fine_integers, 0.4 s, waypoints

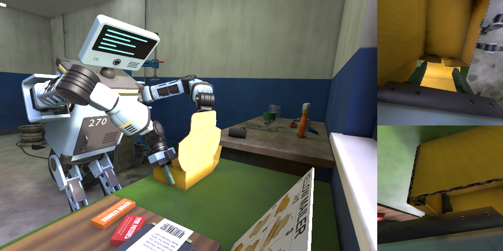R 578 -51 25, 53 0 -85, 1 100 0, 10. L 569 182 124, 1 -9 -100, -100 10 -2, 62. Base. Camera 1008 -647 375, -52 84 -18, 84 54 5
57772,-5124,2485,164,25836,8,951,56859,18168,12417,20745,-22846,1188,6236,0,0,0

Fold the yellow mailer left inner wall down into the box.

57976,-5165,1873,216,25648,-51,825,57113,20476,15911,15877,-27520,887,4041,-1,-5,-2
